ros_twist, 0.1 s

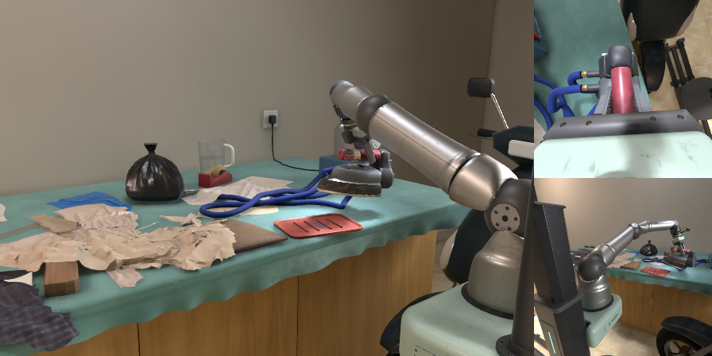R 682 -320 183, -10 -43 -90, -97 22 0, 34. Base. Camera -358 839 470, 78 -58 -22, -59 -80 1

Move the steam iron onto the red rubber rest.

twist: {linear: {x: -0.007, y: 0.086, z: -0.136}, angular: {x: 0.00, y: 0.00, z: 0.00}}
gripper: {position: 0.001}
cmd_vel: {linear: {x: 0.000, y: -0.003}, angular: {z: 0.00}}
